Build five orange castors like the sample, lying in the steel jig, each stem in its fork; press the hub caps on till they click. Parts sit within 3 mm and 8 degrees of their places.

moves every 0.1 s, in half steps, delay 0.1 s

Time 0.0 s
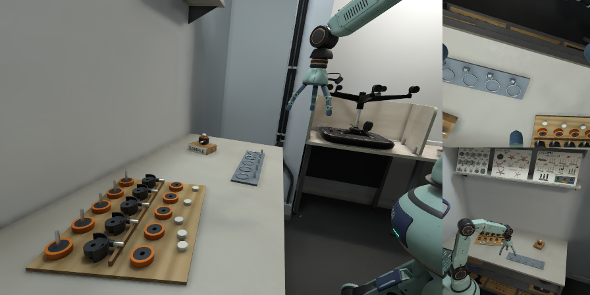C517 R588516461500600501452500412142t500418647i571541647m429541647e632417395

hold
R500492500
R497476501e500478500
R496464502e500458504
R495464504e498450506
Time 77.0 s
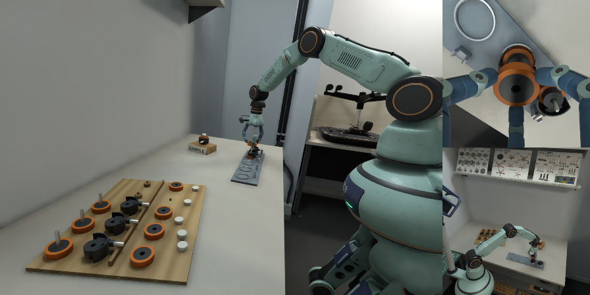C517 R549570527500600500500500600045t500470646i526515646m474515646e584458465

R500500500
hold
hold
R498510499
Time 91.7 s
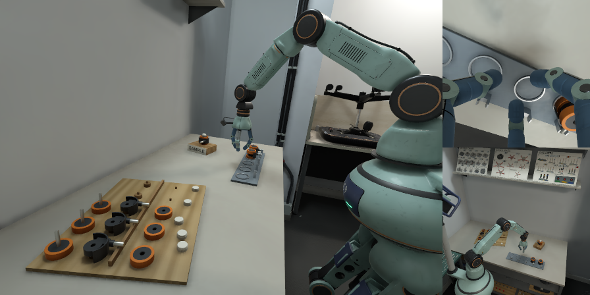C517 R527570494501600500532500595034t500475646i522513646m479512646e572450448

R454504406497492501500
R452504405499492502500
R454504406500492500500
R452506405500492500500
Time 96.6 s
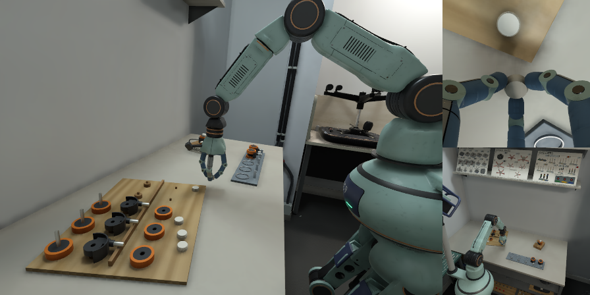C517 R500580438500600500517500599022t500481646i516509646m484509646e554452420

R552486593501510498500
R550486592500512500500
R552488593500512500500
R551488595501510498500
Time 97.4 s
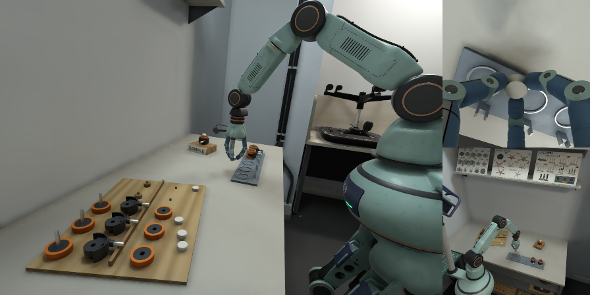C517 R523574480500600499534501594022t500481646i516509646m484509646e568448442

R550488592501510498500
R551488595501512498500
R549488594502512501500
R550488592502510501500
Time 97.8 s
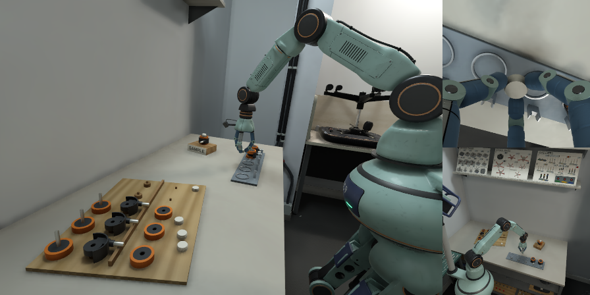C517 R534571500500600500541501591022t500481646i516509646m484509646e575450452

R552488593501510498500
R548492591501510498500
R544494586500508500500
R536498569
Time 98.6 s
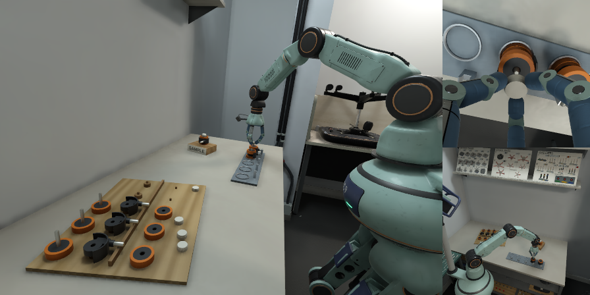C517 R549570527500600500548500587022t500481646i516509646m484509646e584458465

hold
hold
R500512500
R498522499
R498528499
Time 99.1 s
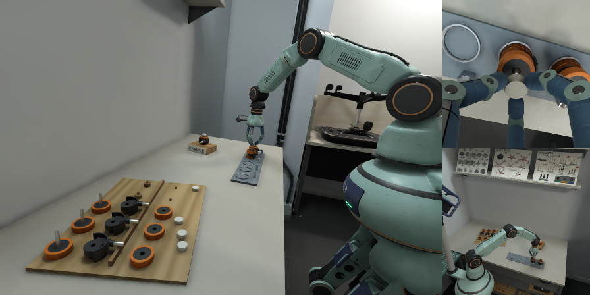C517 R549572527500600500548500587022t500481646i516509646m484509646e584459465

R500526500502500501500
R501524498
R501518498
R500512500
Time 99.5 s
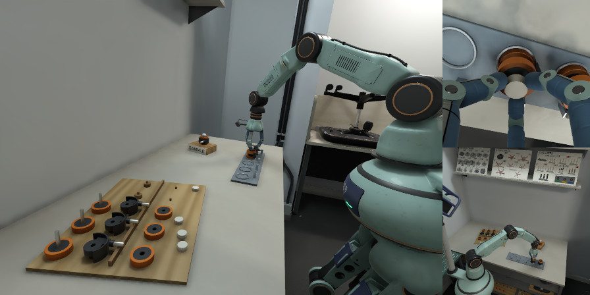C517 R548577527500600501548500587022t500481646i516509646m484509646e583462466

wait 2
R500500500t500503499i495498498m505497498
Rt500501499i498499499m502499499
R500498500t500499500i501501500m499501500
Rt500497500i503502500m497502500
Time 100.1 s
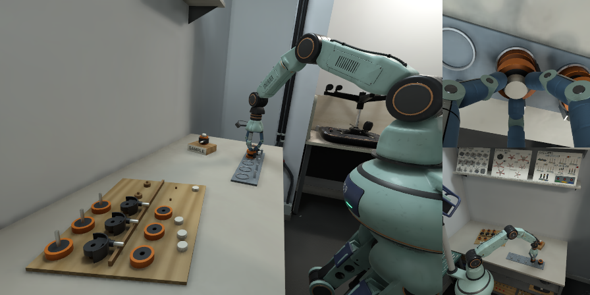C517 R548578527500600501548500587024t500480646i517510646m483510646e583462467

R500496500t500496500i504502500m496502500
R500492500t500496500
R500482500m497502500
R500478500
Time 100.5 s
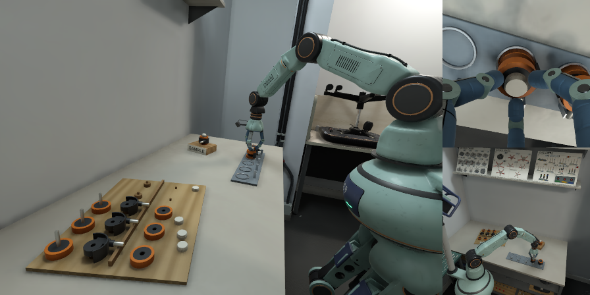C517 R548576527500600501548499587032t500476646i521512646m480512646e583461466

R500486500t500499500i501501500
R500496500
hold
hold
Rt500511500i491495500m510494500
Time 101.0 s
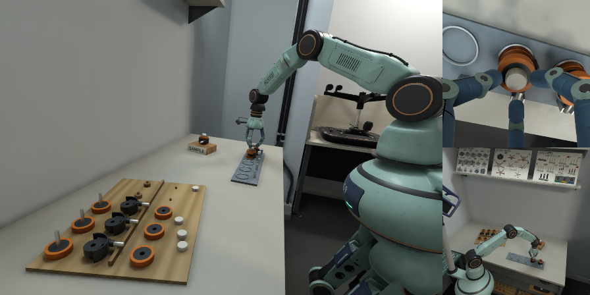C517 R548574527500600501548499587034t500475646i522512646m478513646e584460466

R500502500
R500504500t500511500i491494500m510494500
R500504500t500503499i496497499m505497498
R500504500t500511495i487492493m513492492
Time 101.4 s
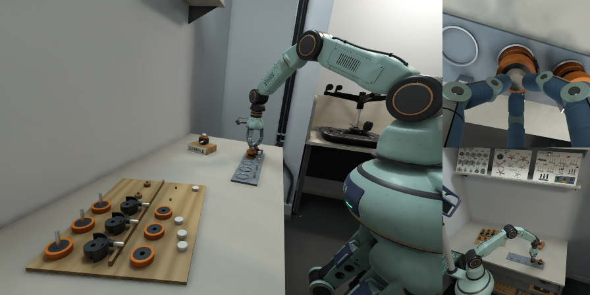C517 R548574527500600501548500587011t500487646i512507646m489507646e583460466

R500506500t500503499i497499499m503498499
R500512500t500508497i490495495m510494495
R500518500t500507497i491495495m509495495
R500522500t500498501i501501501m499501501
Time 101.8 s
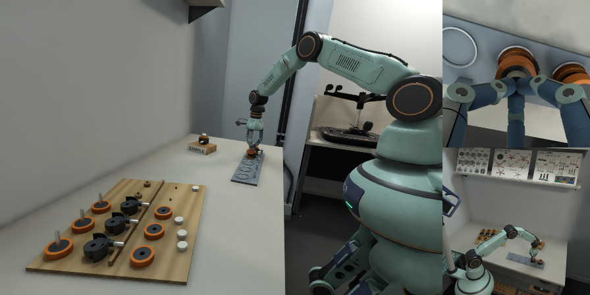C517 R548576527500600501548500587000t500492644i507503643m494503643e583461466

R502524501t500502500i497498499m503498499
R502524501t500505498i492496496m507496496
Rt500506498i491495495m509495495
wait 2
R501512503t500504498i493496496m507496496
R500496500t500495501i502501500m498501500
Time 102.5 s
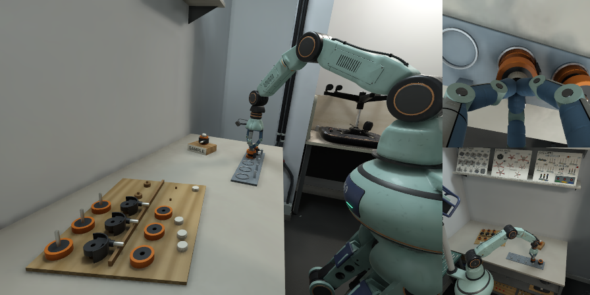C517 R548576526499600501548500587000t500492643i506504643m494503643e583462466

R493474486t500486503i512507503m487507503
R480456465t500483503i515509503m484509503
R461462439501498498500
R448482421499494497500
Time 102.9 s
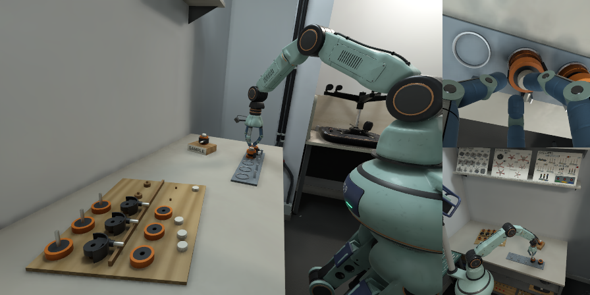C517 R544569519500600501548499588029t500476646i519511646m481511646e581454461

R444494414498492499500
R445498412500492500500m499501500
R445500412500492500500
R444500409497492501500
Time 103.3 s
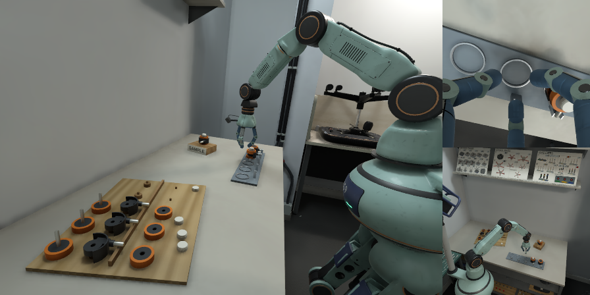C517 R531568500500600501542499591035t500474647i522512646m478512646e574449450

R443500411497490501500
R444502414500490500500
R447502413500492500500
R447500413499492502500
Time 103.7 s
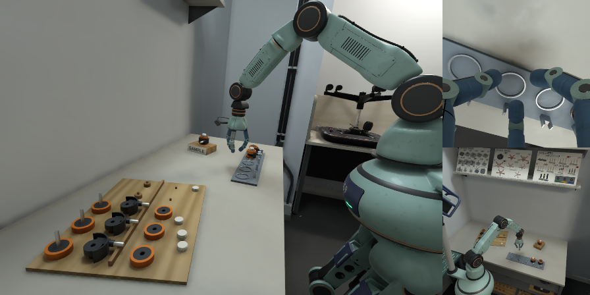C517 R519569480500600501536499593035t500474647i522512646m478513646e568446440

R443500411497492501500
R445500412498492499500
R445502412500492500500
R443502411499492502500
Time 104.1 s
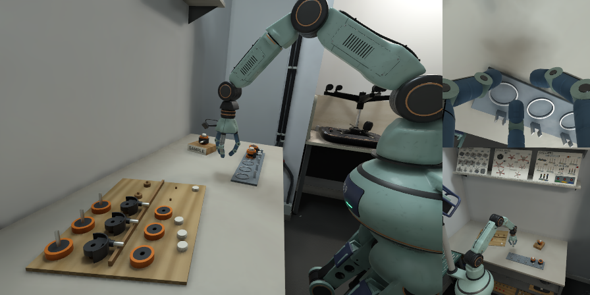C517 R506569460501600501530499595035t500474647i522512646m478513646e562446430

R443502411499490502500
R445502412500490500500
R445504412498492499500
R447508413497492501500
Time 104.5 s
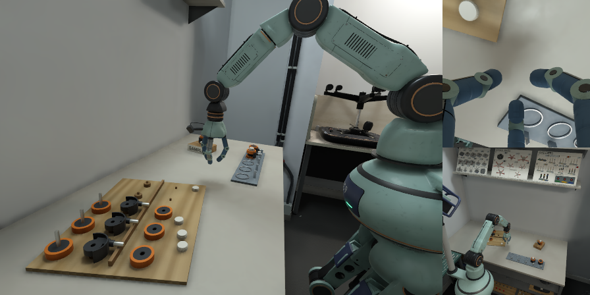C517 R494569440501600501524499597035t500474647i522512646m478513646e555449419

R450516422499494502500
R456520431
R472524455
R485522479
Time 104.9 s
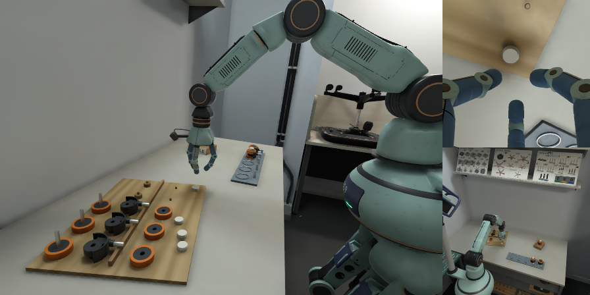C517 R485573426500600500521499598035t500474647i522512646m478513646e550455412

R495514492
hold
hold
hold
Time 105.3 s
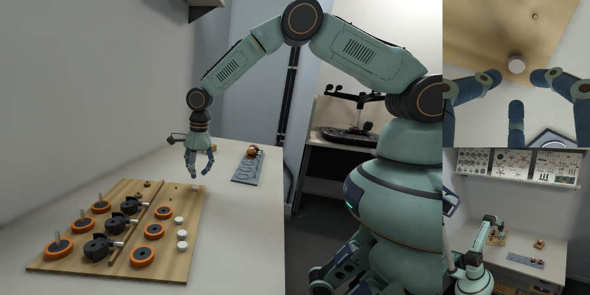C517 R484575425500600500521500598035t500474647i522512646m478513646e549457412

R500510500
R500520500500498500500
R500536500
R502548501500500500500
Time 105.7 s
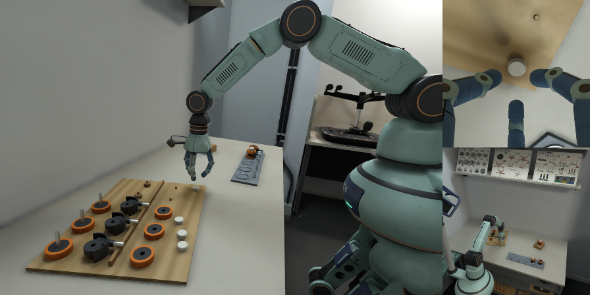C517 R484579425500600500520500598035t500474647i522512646m478513646e548460412

R502550501
R499540502
R500532500
R500522500
